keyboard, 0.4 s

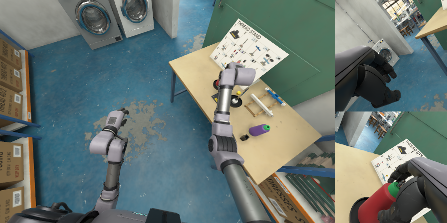R 362 546 480, 9 96 25, 29 -26 92, 59, tips 15 10 124, 24 84 125, 5 84 125, -11 40 66, -27 38 59. L -247 619 233, 1 90 43, -10 43 -90, 25, tips 15 -27 124, 22 -67 125, 5 -67 125, -11 -40 66, -27 -38 59. Base. Head 9 67. Camera 739, 0 92 40, 100 0 0

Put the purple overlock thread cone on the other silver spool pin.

R> a1 r40 s4 z7 thumb 0 -3 0 index 0 2 0 middle 0 1 0 L> x1
